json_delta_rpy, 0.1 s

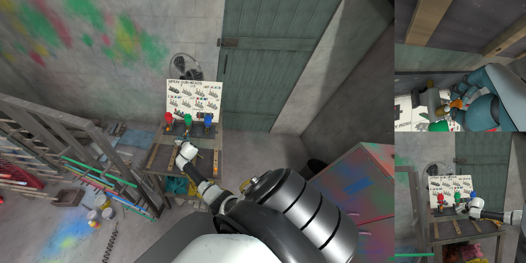R 570 -389 890, 69 -72 -1, 46 45 -77, 6, tips 16 37 124, 25 58 125, 7 58 125, -10 43 56, -22 42 51. Base. Head -40 45. Camera 55 -56 1538, 54 -45 -71, -64 -77 0

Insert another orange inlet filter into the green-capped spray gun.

{"arm": {"position": {"x": 1.6, "y": -1.6, "z": 0.6}, "grip": 0.00}}
